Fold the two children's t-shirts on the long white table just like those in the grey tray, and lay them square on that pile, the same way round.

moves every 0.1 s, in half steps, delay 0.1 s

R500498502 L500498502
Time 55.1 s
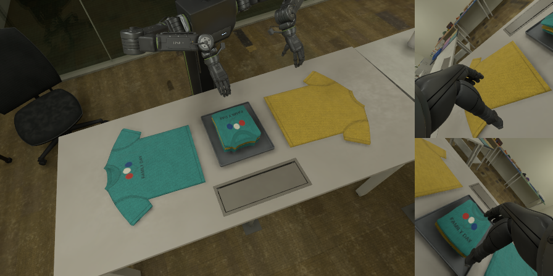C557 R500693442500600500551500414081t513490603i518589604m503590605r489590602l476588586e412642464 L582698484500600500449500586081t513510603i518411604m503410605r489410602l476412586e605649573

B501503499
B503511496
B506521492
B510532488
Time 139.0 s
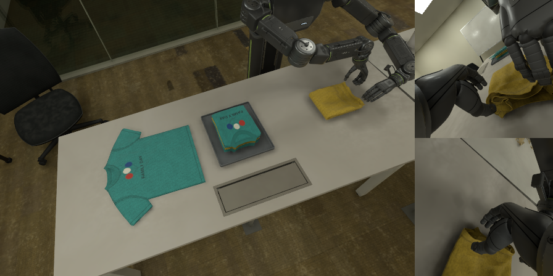C557 R663732477465593489594535498041t513512605i518566606m504566605r490566602l477568592e585673464 L673732447449585487573551546041t512487604i518434605m503434605r489434602l477432592e700693532

R490460499507500475500 L488458498508500471500
R486456500507500475500 L486454498508500469500
R482452498507500477500e450490467 L482450498508500469500
R480452497505500476500 L478450497506500470500
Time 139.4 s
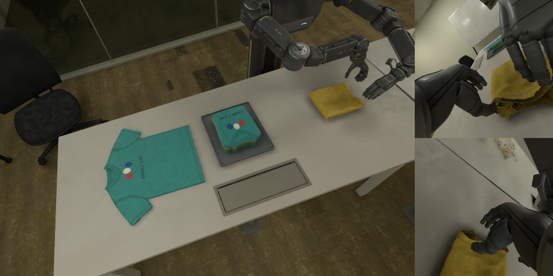C557 R663726477478597492598522499041t513512605i518566605m504566605r490566602l477568592e577673459 L672726447464593491580536548041t512487604i518434605m503434605r489434602l477432592e703686533

R482464498504500484500 L482462498505500478500
hold
hold
L498496502
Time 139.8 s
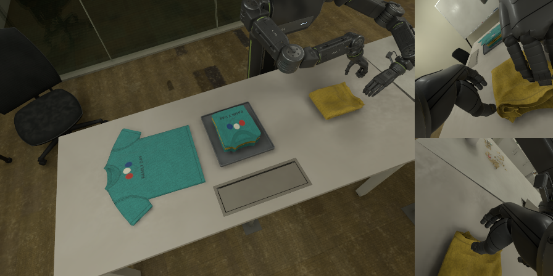C557 R660720477488599495599512500041t513512605i518566605m504566605r490566602l477568592e571672455 L670720446476597494584523549041t512487604i518434605m503434605r489434602l477432592e705681532

hold
hold
hold
hold
L496498501
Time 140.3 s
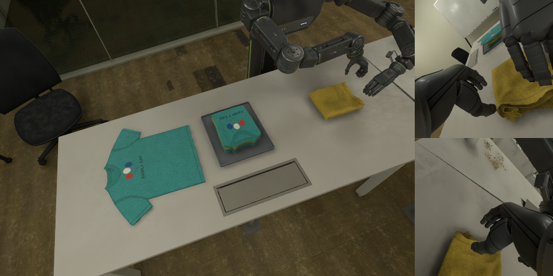C557 R660720477488599495599512500041t513512605i518566605m504566605r490566602l477568592e571672455 L670720447477597494584523549041t512487604i518434605m503434605r489434602l477432592e705681532

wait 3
R490498499500498498500t500502500i500498500m500498500r500499500l500499500 L490498499t500498500i500502500m500502500r500502500l500502500
R482498496t500505500i500497500 L480498497500500498500t501494499m500501500
R473500492501498496500t500502500i500499500m500499500 L470498494501502496500t500498500m500502500l500501500
R463500489 L461500491501502494500t500494500i500503500
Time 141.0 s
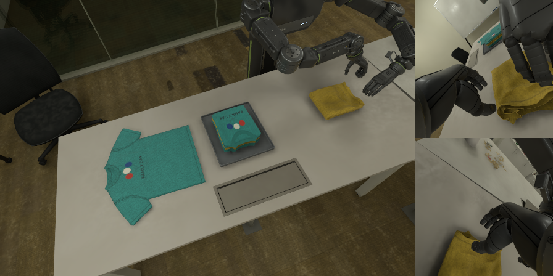C557 R660720476489599495599511501038t513514605i518564606m504564605r490565602l477567592e570672454 L669720446477597494584523549038t513486604i518435605m503435605r489435602l477434592e705681531

R451500486502500496500 L451500488501502492500t500502500i500501500
R442502482502498496500 L440500484499502490500t500502500
R430502477503498494500 L426500480499502490500i500499500
R421504474503496492500 L416502477500502488500
